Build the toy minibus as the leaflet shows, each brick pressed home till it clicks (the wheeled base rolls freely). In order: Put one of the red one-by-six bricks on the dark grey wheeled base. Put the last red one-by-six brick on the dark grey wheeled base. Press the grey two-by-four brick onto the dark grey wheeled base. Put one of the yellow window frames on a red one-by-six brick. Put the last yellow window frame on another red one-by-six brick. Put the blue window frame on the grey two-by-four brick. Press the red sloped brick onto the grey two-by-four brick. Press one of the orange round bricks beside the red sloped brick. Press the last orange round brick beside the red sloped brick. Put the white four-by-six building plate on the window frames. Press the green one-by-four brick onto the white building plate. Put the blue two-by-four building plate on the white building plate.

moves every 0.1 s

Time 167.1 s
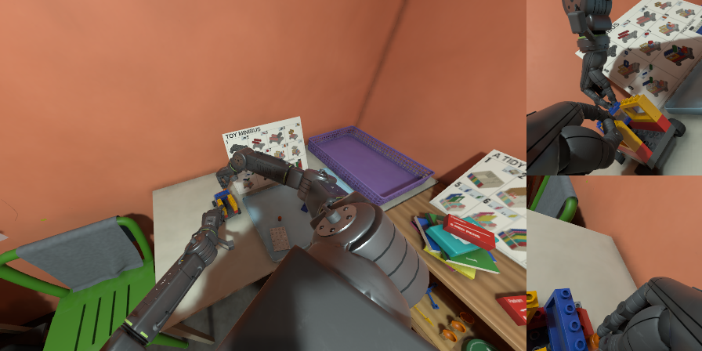C544 R459646385496600496407498536000t512535605i520543606m505544606r492533556l483533550e541595336 L459651344497588547505548412000t528434579i524407602m504466554r492468549l482469546e434609235 E450544

R501500501506500497500t501508497i499495498m500496498r500500498l500500499
R500500500504500498500t501509497l500500498
Rt501505498i499497499m500498499r500500497
R500499499t501505498l500500498
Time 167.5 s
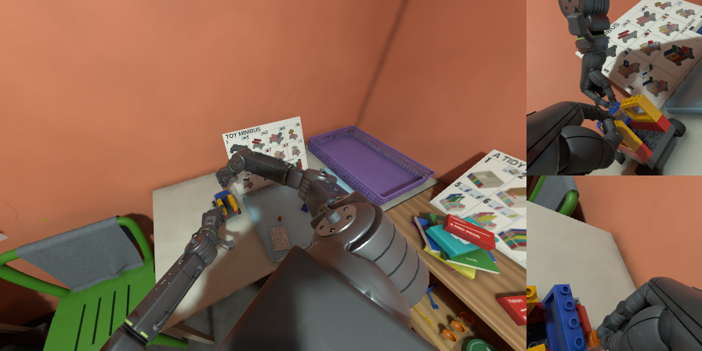C544 R459646386498600500407498536000t513537604i520542606m505543605r492533553l482533548e542594336 L459651344497588547505548412000t528434579i524407602m504466554r492468549l482469546e434609235 E450544

hold
Rr500501499l500501498
Rr500501499 Li499509502
Rt501505499
R500500499501500500500r500501499
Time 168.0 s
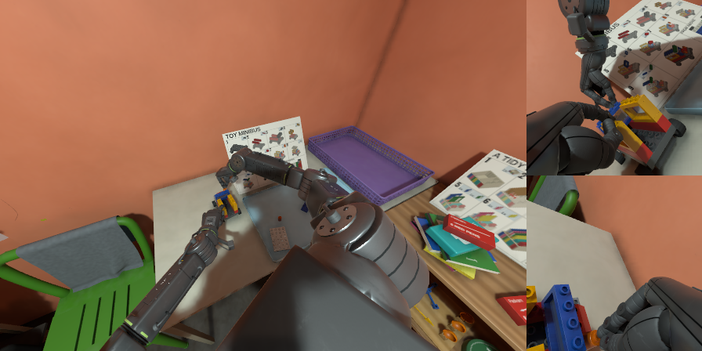C544 R459646386498600500407498536000t512536604i520542606m505543605r492534552l482534546e542594336 L459651344497588548505548412000t528434579i524408602m504466554r492468549l482469546e434609235 E450544

R500501498 Li498508502
R500502498t501504499i499498499m500498500 Li498509502
R500503498r500500501l500500501
R500502498 Li498509503
